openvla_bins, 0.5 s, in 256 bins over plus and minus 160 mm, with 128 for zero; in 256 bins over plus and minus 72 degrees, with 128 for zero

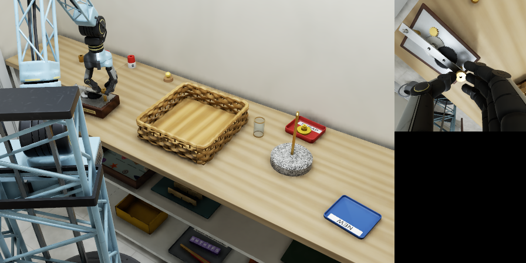R -397 -185 1868, 2 80 61, 98 -14 16, 19, tips 0 -21 176, 30 16 176, 0 22 178, -30 15 176. Base. Camera 1887, -2 -80 -60

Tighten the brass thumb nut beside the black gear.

128 128 128 130 202 184 8 128 128 128 128 128 128 128 128 128 128 128 128 128 128 128
